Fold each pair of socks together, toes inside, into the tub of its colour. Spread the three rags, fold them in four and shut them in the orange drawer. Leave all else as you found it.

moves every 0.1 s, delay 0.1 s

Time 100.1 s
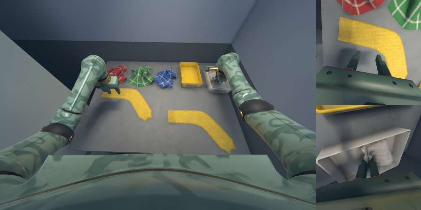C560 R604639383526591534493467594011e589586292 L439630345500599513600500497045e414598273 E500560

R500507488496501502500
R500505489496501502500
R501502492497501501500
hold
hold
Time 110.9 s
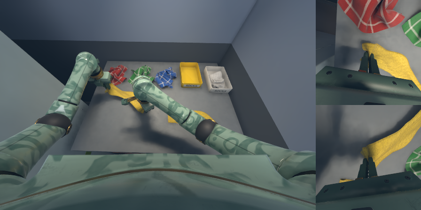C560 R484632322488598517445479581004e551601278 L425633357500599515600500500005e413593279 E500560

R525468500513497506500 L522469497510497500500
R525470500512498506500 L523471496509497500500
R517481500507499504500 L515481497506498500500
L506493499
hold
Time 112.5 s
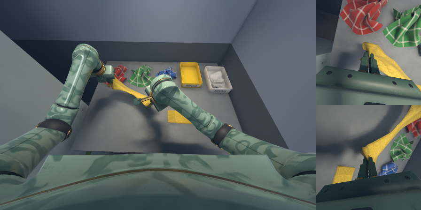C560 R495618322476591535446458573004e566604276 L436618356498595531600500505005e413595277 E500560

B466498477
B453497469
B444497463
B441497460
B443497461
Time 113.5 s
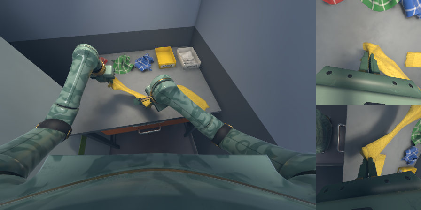C560 R495618322476590535446457572004e566604277 L435618356498595531600500505005e412595278 E500560

hold
hold
hold
hold
hold
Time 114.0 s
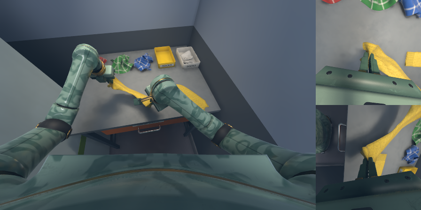C560 R495618322476591535446458572004e566604276 L435618356498595531600500505005e413595277 E500560

hold
Re496503495
R500499499e486509485
Re478512477
R500500499e474512474
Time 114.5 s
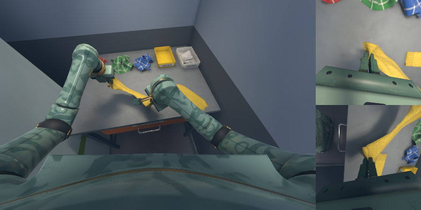C560 R495618322476591535446458572004e563606273 L435618356498595531600500505005e413595277 E500560

Re480507480
hold
hold
hold
hold
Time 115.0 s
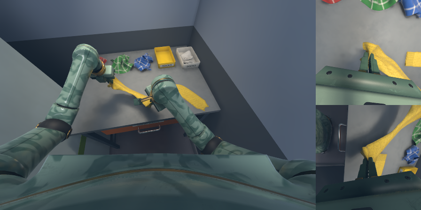C560 R495618322476591535446458572004e556609265 L435618356498595531600500505005e413595277 E500560

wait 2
R503500500 L503499500
R517500504500499498500 L515499502500499500500
R532500509500499496500 L529500503499498500500
R540500511500499495500 L537500504499498500500
R541500511501498495500 L538500505499498500500
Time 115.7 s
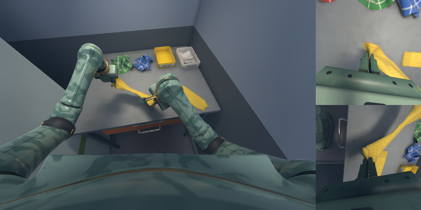C560 R502618324479591535444459572004e560610266 L442618356498595530600500506005e417595279 E500560

R540500511501498495500 L536500504499498500500
R539500511500499495500 L536500504499498500500
R540500511500499495500e521498501 L536500504499498500500
R541499511501498495500 L537499505499497500500
R540500511501498495500 L537499504
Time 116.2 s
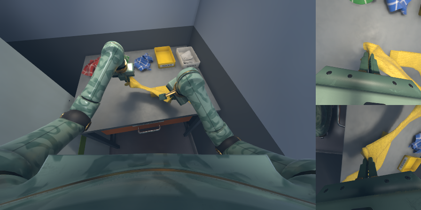C560 R523618330486592535438464570004e572609267 L461618359497596528599500510005e430594286 E500560

R540500511501499495500 L537499504499498499500
R540500511500499494500 L536500504499498499500
R540499511500499494500e522494500 L537500505499498499500
R540500512501499495500e521494499 L537500504499498500500
R539500511501498495500e522493498 L536500504499498500500
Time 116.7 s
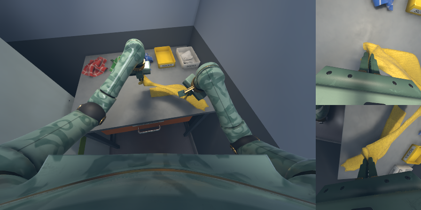C560 R545618337494593536433469568004e586606267 L481619362496597526599500514005e445591291 E500560

R541500511501498495500e523492498 L537500504499498500500
R537499510501499495500e520492498 L534499504499498500500
R523499506e512495499 L521499502
R508499502e504498500 L507499501
L500500500501500499500
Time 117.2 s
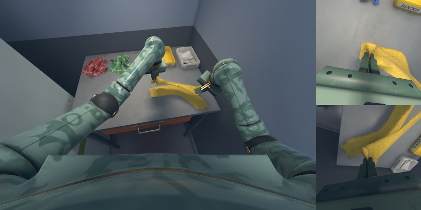C560 R563619342500593538429473566004e596602266 L497619364495597523598501518005e457583296 E500560

L499499500
hold
hold
R511501510498500498500 L511501509
R521503519497500497500 L521503518
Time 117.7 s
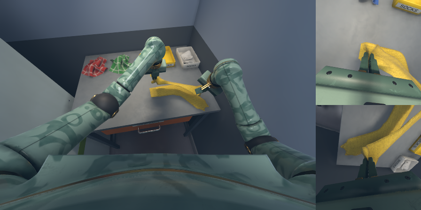C560 R563619342500593538429473566004e596602266 L498619364496597524598500518005e457584295 E500560

R522505519497501496500 L522505519
R516506512498501496500 L516506514
R507507505 L506507506
R502509501 L501509501
R500512499 L500512500
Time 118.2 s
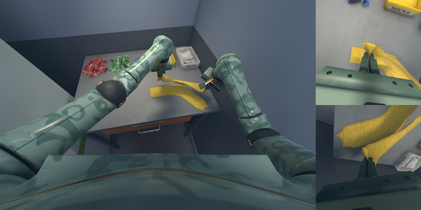C560 R571622350506594534429480567004e597599271 L506622372495597524598500518005e466573300 E500560

R500514499e497505495 L500514500
R499514496497500500500e495504497 L500514496499500500500
R496514493494500501500 L498515492498500500500
R495515490493500501500 L498515489498500499500
R495517488493500501500 L497516488498500499500
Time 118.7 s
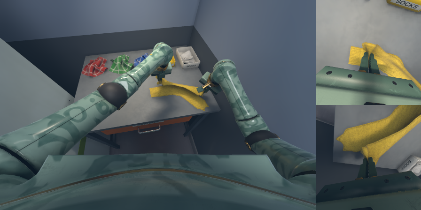C560 R571629349505595530429483568004e596601269 L506629370496597522598500518005e467574299 E500560

R496517488493500501500 L496517489498500500500
R496517489493500502500 L497517489497500500500
R496516491493500502500 L497516490
R497516492493500501500 L497516491498499499500
R497515493494500501500 L497515493497500499500
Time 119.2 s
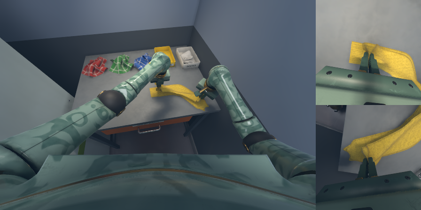C560 R569638343503598517429490570004e594602268 L504638365496598518598500518005e464581296 E500560

R498513494494500501500 L498514494
R499512494494500501500 L499513495498500500500
R499511495495500501500 L499511495498500500500
R499506497497500501500 L499505497
hold
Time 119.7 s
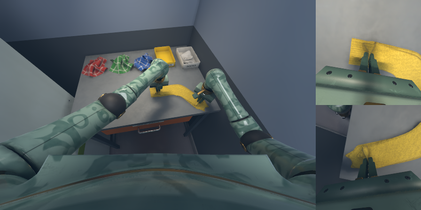C560 R568646340501600506429496570004e593602269 L503646362497599514598500518005e464582295 E500560

hold
R500500500 L500500500
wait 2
R502499498498500500511 L496499499500500500511
R504499496497500500526 L493499499500500500527
R505498495497500500500 L492500498
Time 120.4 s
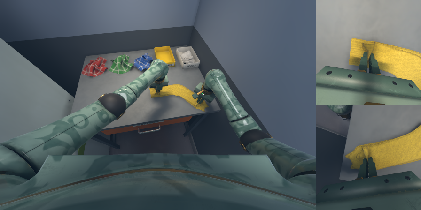C560 R568646340501600504429497570009e592602270 L503646362497599514598500518016e464583294 E500560

R504498495497500501513 L492500498500500500514
R504498495 L492500498
R505498495500500501513e502502494 L492499498500499500514
R504498495502500502500 L492498498
R503498496 L491496498
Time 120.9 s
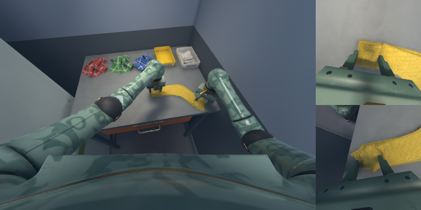C560 R570645338499600501429499570056e594602269 L498646361497599514598500518060e460586293 E500560

R502498498501500501500 L491488498
L491480497e488504500
L491476496
L489476496
L487481496500502500500
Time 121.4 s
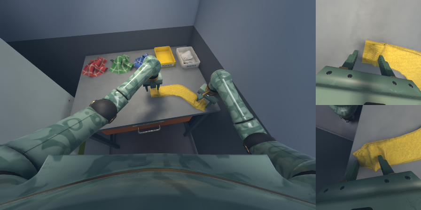C560 R571645337498600503429496570056e595602267 L494639360497599514598500519060e454589292 E500560

L483486497501503500500
L479490496502503500500
L476492495503503501500
L472492495503503501500
L469493495502503500500
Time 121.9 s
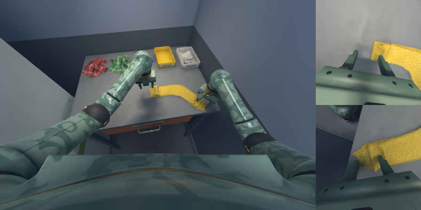C560 R571645337498600502429496570056e595602267 L484631357498598517599500514060e446593289 E500560

L466494494502503500500
L461494493503503501500
L458495493503503501500
L455496493502503500500e463503486
L453498492502503500500
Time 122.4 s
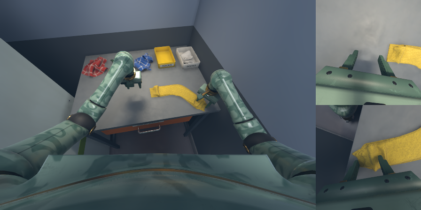C560 R571645337497600503429496570056e595602267 L465628354498597523600500508060e431598282 E500560

L453499492502503500500
L470499495
L490499498
L499500500500500501500
hold
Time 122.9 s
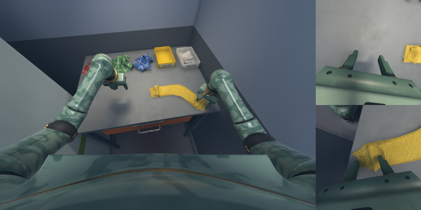C560 R571645337498600503429497570056e595602267 L448627351500597526600499504060e417598276 E500560

hold
L500499499
hold
R500501500
R500503499
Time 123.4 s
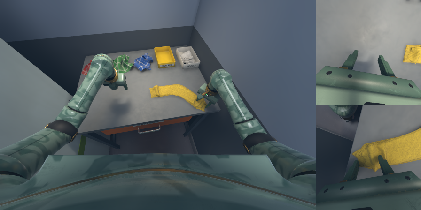C560 R571645337498600503429496570056e595602267 L448627351499597526600500504060e417598276 E500560

R500504499
R500505499
R500505500
R500504500
R500503500
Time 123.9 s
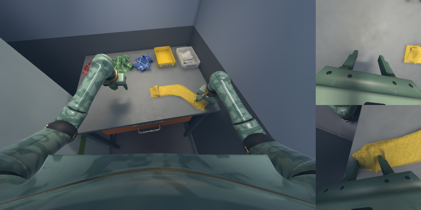C560 R571647337497600503429496570056e595603267 L448627351499597526600500504060e417598276 E500560

hold
hold
hold
R499502500499500500493
R498502501499500500487
R498503502
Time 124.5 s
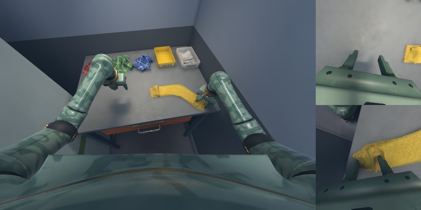C560 R571647337497600503429496570049e595603267 L448627351499597526600500504060e417598276 E500560

R497503502500500499491
R497503503
R497503502499500499495
R497503502499500500500
R497503502500500500493
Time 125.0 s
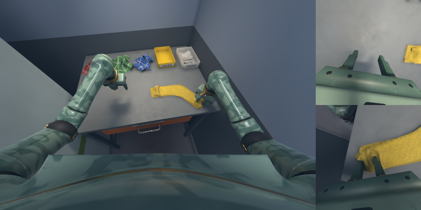C560 R570647339498600503429496570028e593603268 L448627351499597526600500504060e417598276 E500560

R497503502
R497503502499500500493
R497503503499500500500
R497503502499500500493
R497503502500500500493
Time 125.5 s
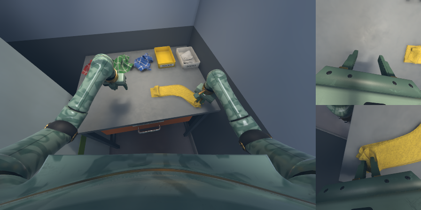C560 R568647340497600503429496570014e592602270 L448627351499597526600500504060e417598276 E500560

R497503502
hold
hold
hold
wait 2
R499498500501500501500
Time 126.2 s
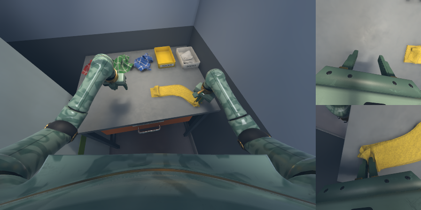C560 R567647341497600503429496570006e591602271 L448627351499597526600500504060e417598276 E500560

R499492501502499502500
R498488502503499503500
R498486502503499504500
R497487503504499504500
R496488504503499503500
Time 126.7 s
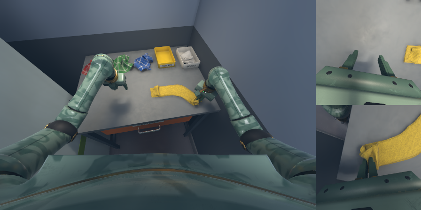C560 R566642342492599507428490569006e593602270 L448627351499597526600500504060e417598276 E500560

R495488504502497502500
R494488505501495501500
R492489507500494500500
R490489509500493500500e491496513
R488489510500493500500
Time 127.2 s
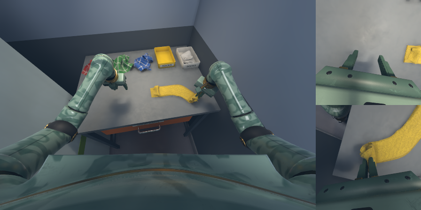C560 R563636345489599509424486563006e593600273 L448627351499597526600500504060e417598276 E500560

R488490510500494500500
R491494507
hold
R500499500
hold
hold
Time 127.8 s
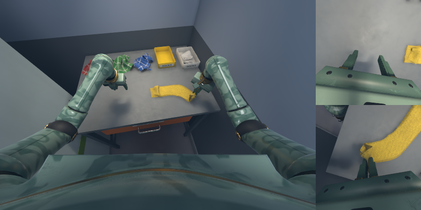C560 R559633348489599508420486558006e589599278 L448627351499597526600500504060e417598276 E500560

hold
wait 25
R495498504499497498500
R491496508498494497500
R488496510497493496500
R487497509497493496500
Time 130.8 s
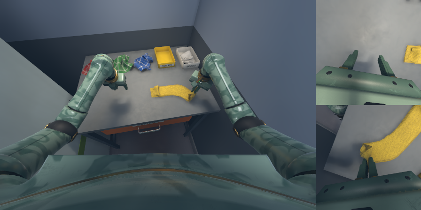C560 R556632351491599506416490554006e587597281 L448627351499597526600500504060e417598276 E500560

R487498509498493496500
R487499509498493496500
R486500509497493494500
R485502509497494493500
R484505508497494492500
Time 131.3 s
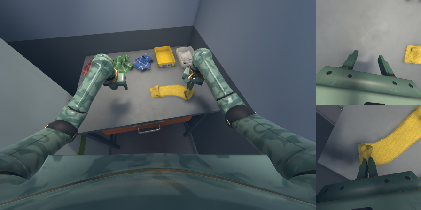C560 R549632355500600500410500543006e579592289 L448627351499597526600500504060e417598276 E500560

R483507508497494492500
R485507507497495493500
R486507506497495493500
R488507505498496494500
R489508504499497495500
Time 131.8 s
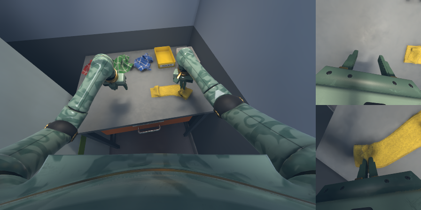C560 R541636359515599495407516533006e567586296 L448627351499597526600500504060e417598276 E500560

R490509503499498496500
R491509503499499497500
R492509502499499497500
R494509501499498497500
R496505500
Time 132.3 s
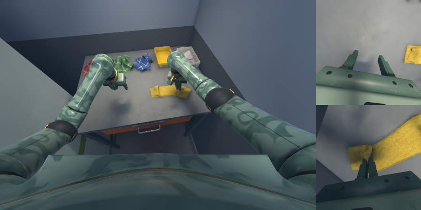C560 R536641361522597493407523530006e558580300 L448627351499597526600500504060e417598276 E500560

R498501500500500499500
hold
hold
hold
R499500500501500502509
R497501501501500503524
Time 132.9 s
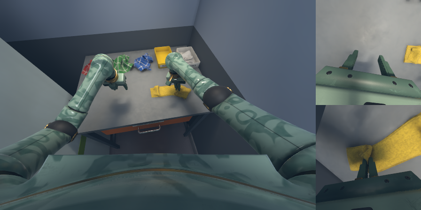C560 R536642361523597493408524530006e555579301 L448627351499597526600500504060e417598276 E500560

R496501501501500504500
R493500502501500504515
R492500502501500504500
R491500503502499504503
R489501504502499504500
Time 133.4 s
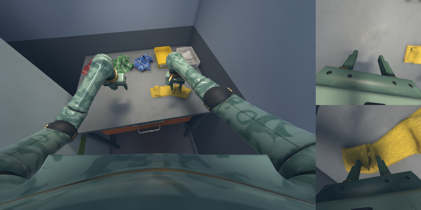C560 R532643362516599495406517530048e556579300 L448627351499597526600500504060e417598276 E500560

R486501505502498505500
R483501505502498506500
R482500504502497506504
R482496501502494505500
R482492499503491503500
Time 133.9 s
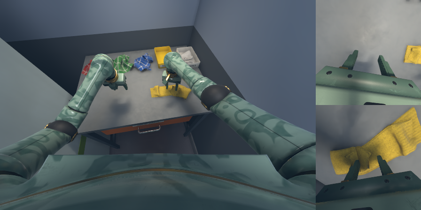C560 R524643364507600498404507526052e553578301 L448627351499597526600500504060e417598276 E500560

R483489497504489503500
R482487495504488503503
R482488495503489503500
R480490496503489502500
R479495496502490501500
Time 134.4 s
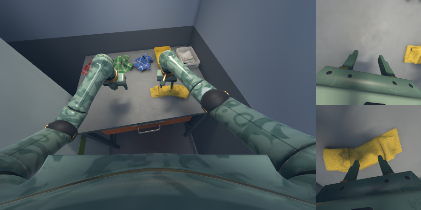C560 R515637363501600506400501507055e554582299 L448627351499597526600500504060e417598276 E500560

R480499496501490501500
R480500496501491501500
R479501496501491500500
R478504496501491500500
R479505496501491500500
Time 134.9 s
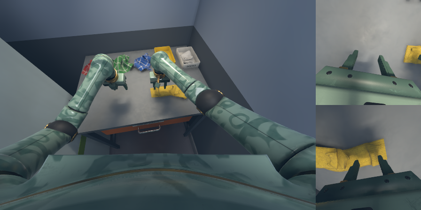C560 R504637361500600508401500489055e549581298 L448627351499597526600500504060e417598276 E500560

R488503497500494500500
hold
R500499500
hold
R500500500
R499505500499500499500
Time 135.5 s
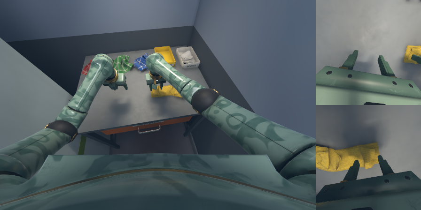C560 R499638360499600508402500482055e545579298 L448627351499597526600500504060e417598276 E500560

R499509500498500498500
R499510500497500498500
R500509500497500497500
R500508499
R500507499
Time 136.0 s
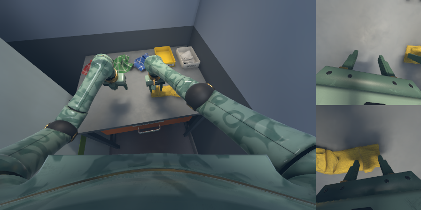C560 R499643360503600504402504482055e538574299 L448627351499597526600500504060e417598276 E500560

R500508500
R500508500
R499507500
R499506499
R501504499
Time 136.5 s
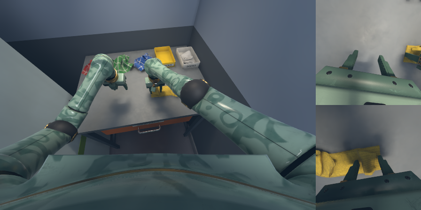C560 R499647360503600504402504482054e533569299 L448627351499597526600500504060e417598276 E500560

R501504499
hold
hold
R503504499500500499495e505507500
R505504499500500499488e510511500
R506504499e510510500
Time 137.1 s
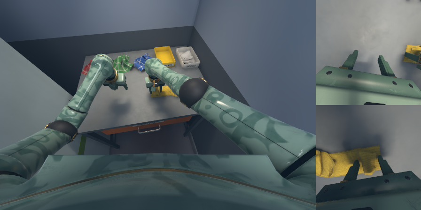C560 R499647360502600504402503481053e532568299 L448627351499597526600500504060e417598276 E500560

R507503499500501499491e507507499
R507503499e506507499
R506503500500500499494e506507500
R507503500e506506500
R507503500500500500493e506506501
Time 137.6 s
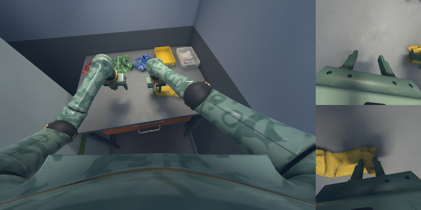C560 R501647361503600504402503482028e536572299 L448627351499597526600500504060e417598276 E500560

R507503499e506505501
R506503499500500499493e505504500
R506503499e504504500
R506503500500501500493e505505500
R506503500500501500493e505505500
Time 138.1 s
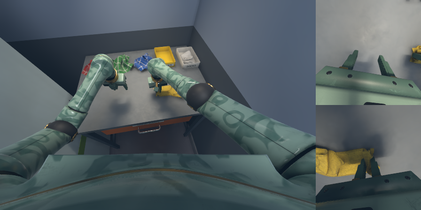C560 R503647361503600505402504481015e539574299 L448628351499597526600500504060e417598276 E500560

R506503499
hold
R503503499499500500500
hold
hold
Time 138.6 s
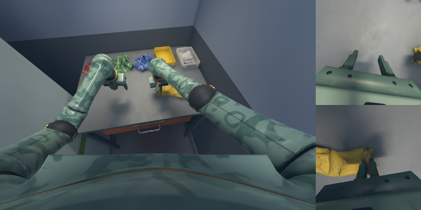C560 R504647361503600504402503482009e541575299 L448627351499597526600500504060e417598276 E500560

hold
R504493500500501498500
R506484500499501495500
R507479501498501495500
R506478501498501495500
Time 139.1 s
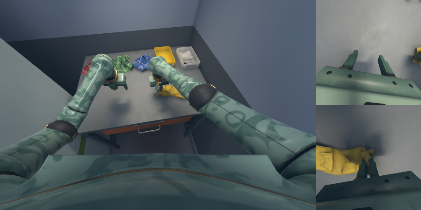C560 R505644361506600503402506483008e541575299 L448627351499597526600500504060e417598276 E500560

R508481501499503497500
R510482501500504499500
R514484501500504500500
R515486501500504500500
R516488501500504499500
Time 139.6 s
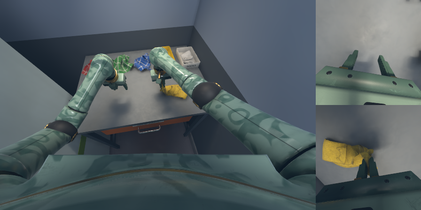C560 R510634362510599502401510487008e545575301 L448627351499597526600500504060e417598276 E500560

R516490502500504500500
R516492502500505502500
R516493501500506505500
R517494500500507506500
R518495500500508506500
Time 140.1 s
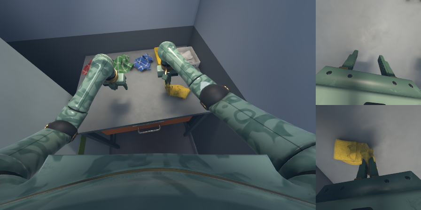C560 R518629363507600501400507496008e553578301 L448627351499597526600500504060e417598276 E500560

R518497499500508506500
R517497500500506506500
R512498500500504504500
hold
hold
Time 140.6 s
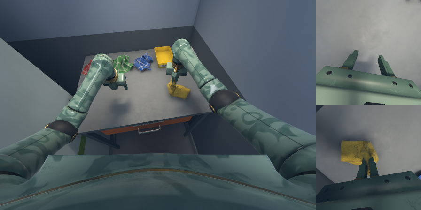C560 R527627363497600501400497508008e562582299 L448627351499597526600500504060e417598276 E500560

R499500499
hold
hold
hold
R509502498500503503500
R518505497501506506500
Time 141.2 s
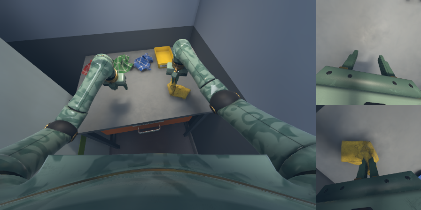C560 R527627363497600501400497508008e562582299 L448627351499597526600500504060e417598276 E500560

R523508497501507508500
R520508497501507508500
R517508497502507508500
R515508496502507508500
R515508496501505506500
